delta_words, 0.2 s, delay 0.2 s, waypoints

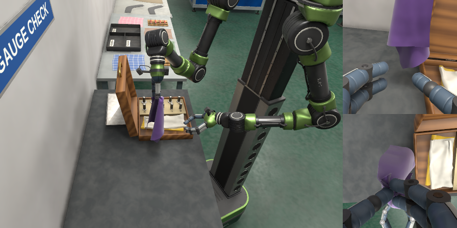R -19 637 844, 0 100 0, -12 0 99, 0, tips 0 -17 143, 12 -4 145, -12 -3 145. L 140 813 837, -92 38 -11, -12 0 99, 30, tips 0 24 145, 12 -23 147, -12 -23 147. Base. Camera 1015, 5 66 75, 100 -7 0

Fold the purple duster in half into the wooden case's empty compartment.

R left 1 near 1 tipaway 0t500516493i500488494m500487493 L left 1 down 1 tipaway 0 open 1t500500500i500499500m500499500 B470420500
